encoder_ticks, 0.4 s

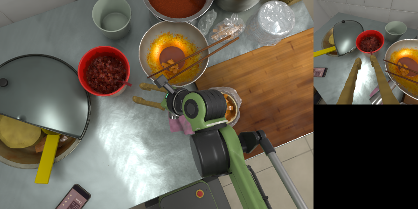R joints 7 13 120 34 65 124, 775 38 1076, 47 46 -76, 66 -75 -4, 29. Torso joints 199. Camera 622 60 1841, 14 -7 -99, -37 -93 1
2131,2198,3419,2439,2790,3457,29,199

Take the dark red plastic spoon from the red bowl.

2104,2260,3459,2390,2746,3523,29,199
